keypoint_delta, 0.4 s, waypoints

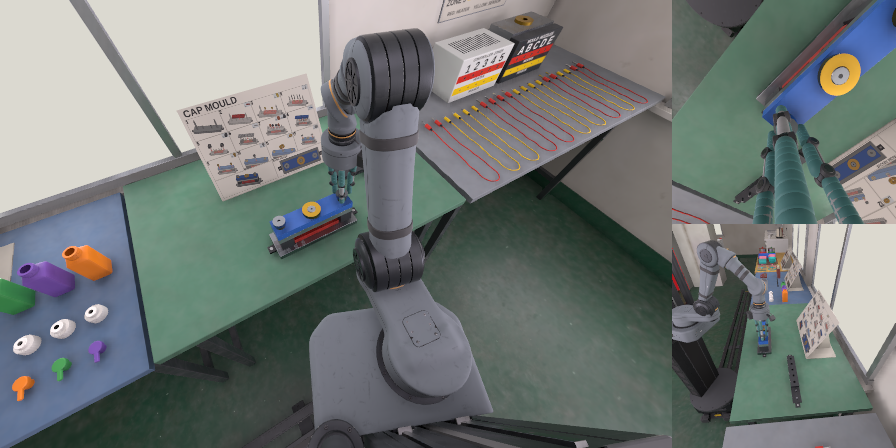R 17 613 511, 2 100 -1, -88 1 -47, 33. Base. Head -8 57. Camera 744, 0 84 55, 100 0 0

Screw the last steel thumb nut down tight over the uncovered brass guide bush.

R499500500509500514491500486 B500500500
